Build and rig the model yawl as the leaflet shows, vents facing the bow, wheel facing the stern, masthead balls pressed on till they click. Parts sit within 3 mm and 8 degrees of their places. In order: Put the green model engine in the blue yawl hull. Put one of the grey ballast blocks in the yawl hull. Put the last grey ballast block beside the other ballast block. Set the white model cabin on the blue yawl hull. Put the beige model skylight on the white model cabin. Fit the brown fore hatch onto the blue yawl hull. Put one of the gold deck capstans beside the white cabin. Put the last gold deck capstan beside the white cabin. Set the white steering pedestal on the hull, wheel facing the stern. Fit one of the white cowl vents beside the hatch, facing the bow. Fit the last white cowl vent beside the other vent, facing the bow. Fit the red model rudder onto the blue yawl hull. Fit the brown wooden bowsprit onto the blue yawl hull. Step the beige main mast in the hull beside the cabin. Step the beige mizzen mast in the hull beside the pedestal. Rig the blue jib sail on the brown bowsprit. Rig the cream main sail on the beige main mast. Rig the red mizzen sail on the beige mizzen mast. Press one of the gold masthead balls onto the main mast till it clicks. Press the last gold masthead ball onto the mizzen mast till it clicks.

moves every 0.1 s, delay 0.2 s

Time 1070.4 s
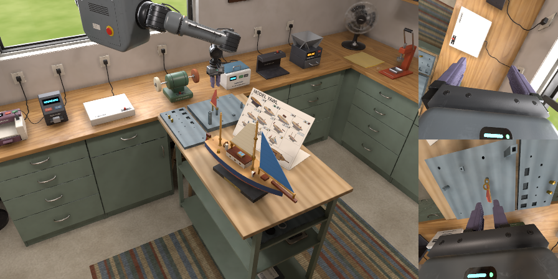C536 R504751719500600500411500454024e518655653 L336693786476594475433503574094e304578776

R500505500
R500512500
R500521500
R501528499
R500528500
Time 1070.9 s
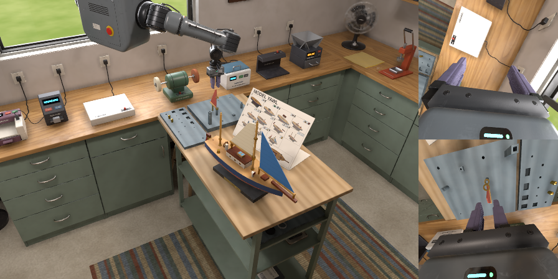C536 R504753719500600500411500454024e518656653 L336693786476594475433503574094e304578776

R500524500e496507505
R500518500
R500511500
R500505500
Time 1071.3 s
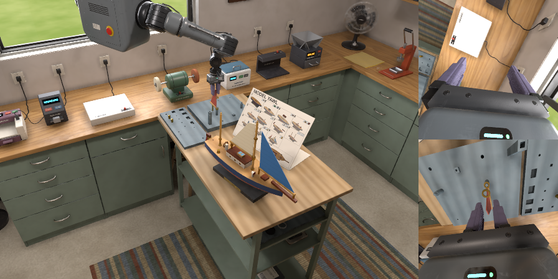C536 R504765719500600499411500454024e516660655 L336693786476594475433503574094e304578776

R500502500
hold
R500500500500500500476
hold
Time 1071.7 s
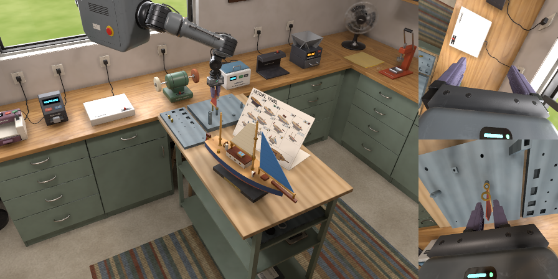C536 R504768719500600500411500454024e515661656 L336693786476594475433503574094e304578776

hold
hold
hold
hold
hold
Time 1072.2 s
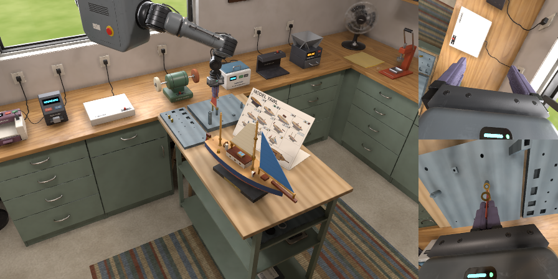C536 R504768719500600500411500454006e515661656 L336693786476594475433503574094e304578776

hold
R500494500
R500488500
R501481500
R500476498
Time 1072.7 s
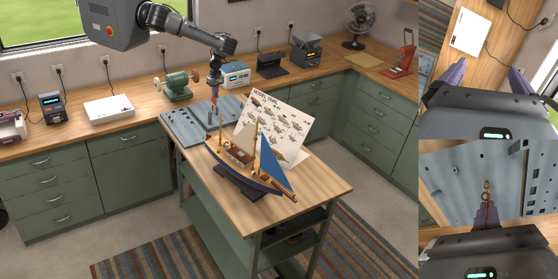C536 R504767719500600500411500454005e515661656 L336693786476594475433503574094e304578776

R499472488500499500500
R498470475500498500500
R498469465500497500500
R499469461500496501500
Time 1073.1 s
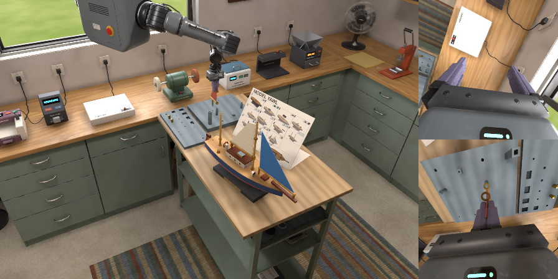C536 R504757717501600500412501453005e518657652 L336693786476594475433503574094e304578776

R499470459500496501500
R499471457499496500500
R500472457499496500500
R501472457499496501500
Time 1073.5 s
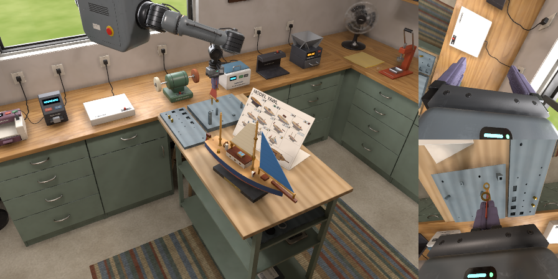C536 R503742697501600501415501448005e521648634 L336693786476594475433503574094e304578776

R502474456500496501500
R502476455500497500500
R502477454500497500500
R502477454499497501500
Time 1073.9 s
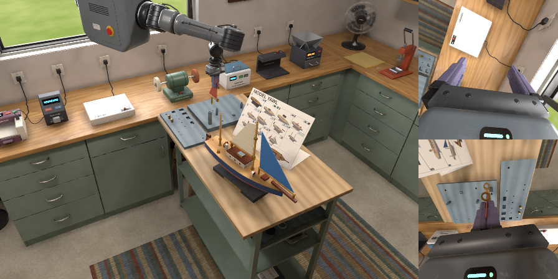C536 R503731681500600500418500443005e519637614 L336693786476594475433503574094e304578776

R502478453499497501500
R503479454500497500500
R503480453500497500500e461470454
R502480452500497500500e456472459
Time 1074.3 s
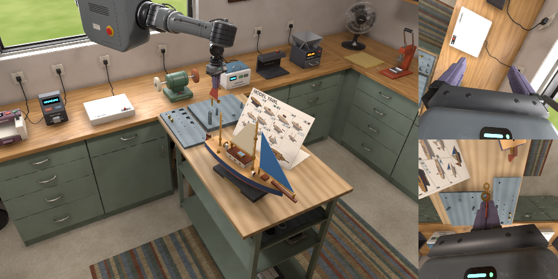C536 R504719657500600500421500439005e509623593 L336693786476594475433503574094e304578776

R502481453500498500500e453474464
R502481452e450475468
R502481453e448477472
R501482453
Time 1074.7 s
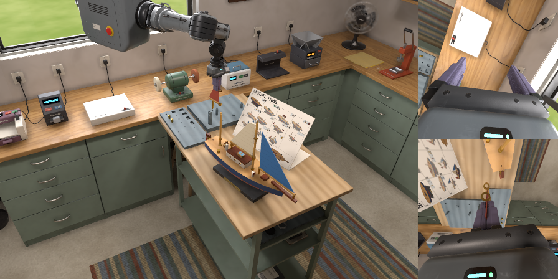C536 R505711636500600500423500436005e490610575 L336693786476594475433503574094e304578776

R501483456
R502486461
R502491472
R500496483
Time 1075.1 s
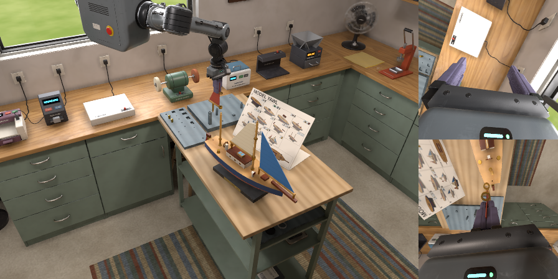C536 R505703616500600500423500436005e467601565 L336693786476594475433503574094e304578776

R500499492
hold
R500500500
hold
